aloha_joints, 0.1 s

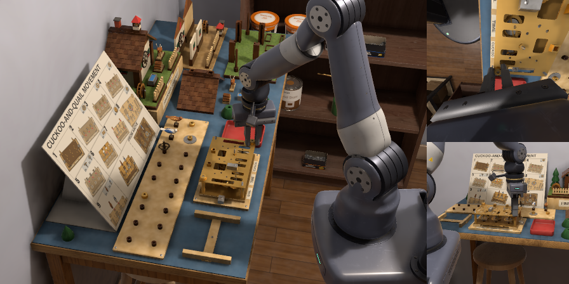R joints 50 33 104 0 44 -147, 305 -291 83, -1 0 -100, 99 13 -1, 16. Torso joints 532. Camera 461 956 1160, -3 -76 -65, -100 3 0
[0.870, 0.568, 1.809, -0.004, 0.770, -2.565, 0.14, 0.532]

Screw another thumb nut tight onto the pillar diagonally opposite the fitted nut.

[0.874, 0.569, 1.809, 0.001, 0.770, -2.050, 0.00, 0.532]
